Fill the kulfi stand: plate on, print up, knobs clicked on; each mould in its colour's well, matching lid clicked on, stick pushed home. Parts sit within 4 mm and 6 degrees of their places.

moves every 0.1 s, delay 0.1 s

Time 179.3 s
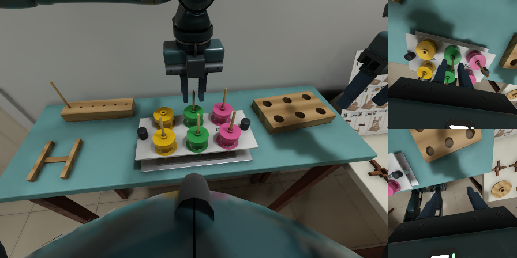C550 R583558316500600499599500514068e630526263 L500568331500600500599500513027e429506305 E500550

L495471501
L488466503
L474470506
L461477509e472493488
L453486510e466497487
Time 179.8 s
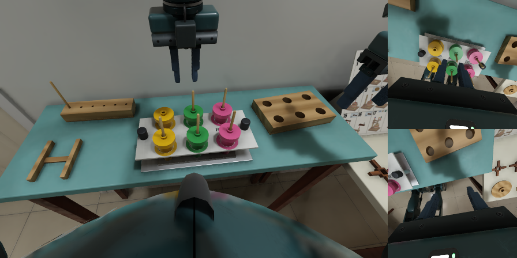C550 R583558316500600499599500514068e630526263 L493553333500600500599500513027e424502302 E500550

L450492511e465503487
L450497511e466506487
L450500511e468508486
L449502511e470509486
L449504511500501501500e472509485
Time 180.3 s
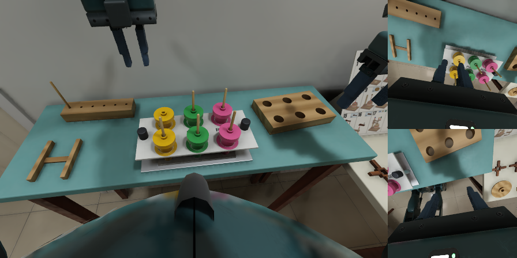C550 R583558316500600499599500514068e630526263 L466549338500600500599500513027e405503294 E500550

L450506511
L450507511
L450509511
L450510511
L451510511e484509487
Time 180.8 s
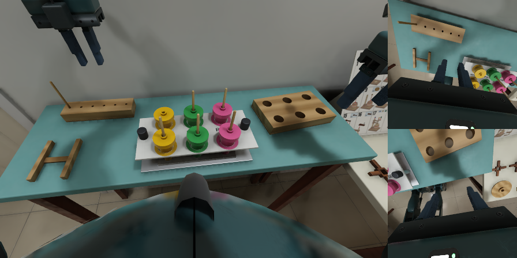C550 R583558316500600499599500514068e630526263 L438552344500600500599500512027e391510286 E500550

L452512510e486508488
L452513510500500500500e488509490
L452516510
L456517510
L462518509
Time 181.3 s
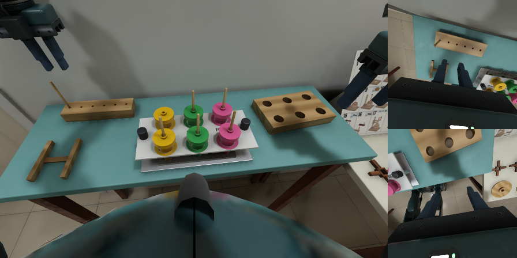C550 R583558316500600499599500514068e630526263 L410559349500600499599500512027e383516280 E500550

L475516506
L487513503
L495506501
L499502500
hold
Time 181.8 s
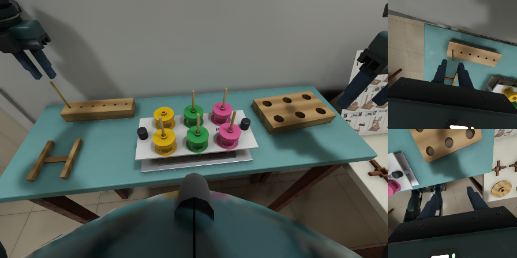C550 R583558316500600499599500514068e630526263 L398567352500600499599500512027e381520279 E500550

hold
hold
L501506500
L502512500
L501517500500501500500
L500519500
